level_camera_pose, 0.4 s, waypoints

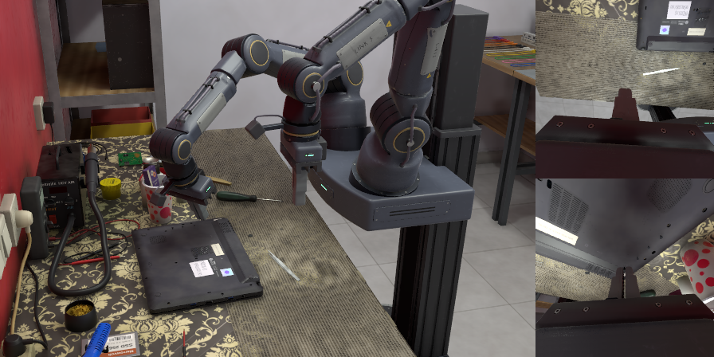R -150 685 1330, 22 90 37, -85 0 52, 3. L 62 514 1065, 0 100 -1, -24 1 97, 0. Base. Camera 747, 0 41 91, 100 -1 0
R463671583522590537415500552003 L515629516500600499476501597000 B500500500

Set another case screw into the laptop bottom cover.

R462677583523590536415500552000 L515629516500600500476501597000
